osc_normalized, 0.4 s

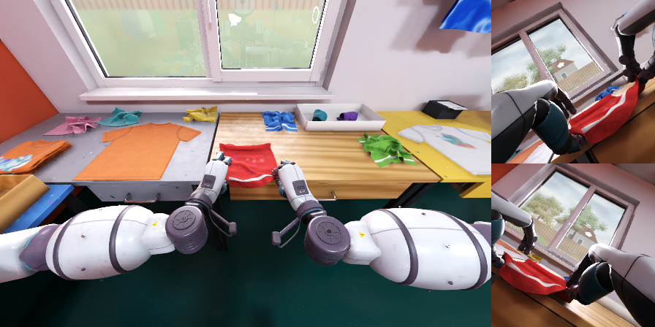R 657 -109 813, 78 14 -61, 61 10 79, 0, tips 21 48 154, 31 64 155, 6 62 154. L 683 73 800, 76 -11 -64, -63 11 -77, 50, tips 21 -23 153, 30 -93 155, 5 -93 155. Base. Head 0 42. Camera 266 0 1221, 74 0 -67, 0 -100 0

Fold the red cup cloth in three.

[0.000, 0.000, 0.000, 0.000, 0.000, 0.000, 1.00, 0.000, 0.000, 0.000, 0.000, 0.000, 0.000, 0.000, 0.000, 0.000, -0.021, -0.007, -0.023, 0.000, 0.000, 0.000, 0.42, 0.001, -0.029, 0.000, 0.000, 0.049, 0.000, 0.000, 0.051, 0.000, 0.000, 0.000, 0.000, 0.000, 0.000]
